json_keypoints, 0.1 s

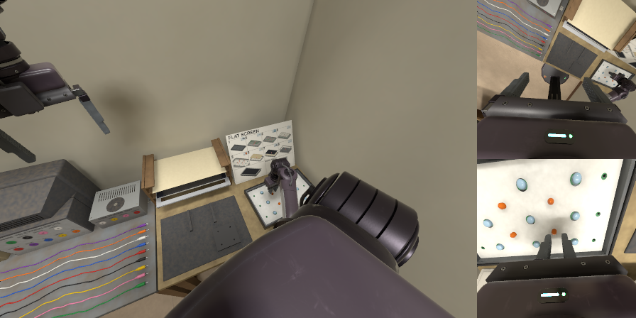R 327 -511 51, 1 -1 -100, 30 95 -1, 21. L 512 23 604, 0 0 -100, 0 -100 0, 110. Base. Head -43 47. Camera 114 -58 806, 50 -46 -73, -68 -73 0
{"right": {"points": [326.5, -510.1, 171.2, 321.1, -530.7, 51.3, 333.4, -492.0, 51.0]}, "left": {"points": [512.3, 22.9, 723.7, 512.1, -41.7, 603.5, 512.1, 88.3, 603.9]}, "base": [0.0, 0.0, 0.000], "head": [-0.748, 0.821]}

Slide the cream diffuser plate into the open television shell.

{"right": {"points": [326.5, -484.8, 195.4, 331.5, -513.1, 77.1, 340.4, -473.6, 75.0]}, "left": {"points": [512.1, 24.1, 723.6, 512.0, -40.7, 603.6, 512.0, 89.3, 603.7]}, "base": [-0.1, 0.1, 0.000], "head": [-0.746, 0.821]}
